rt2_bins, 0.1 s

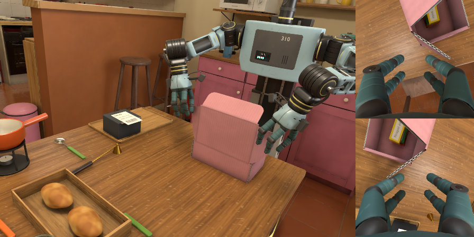R 552 -162 181, 5 31 -95, 96 25 13, 39, tips 18 -27 131, 19 29 131, -19 27 131, -19 -27 131. L 582 155 180, 0 -31 -95, -90 41 -13, 38, tips 18 27 131, 19 -27 131, -19 -27 131, -19 27 131. Base. Camera 1305 266 521, -79 -47 -39, -55 83 10

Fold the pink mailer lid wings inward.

0 121 134 128 128 126 131 169 128 128 128 128 128 128 128 128 128 128 128 128 121 124 127 128 127 125 169 128 128 128 128 128 128 128 128 128 128 128 128 128 128 128
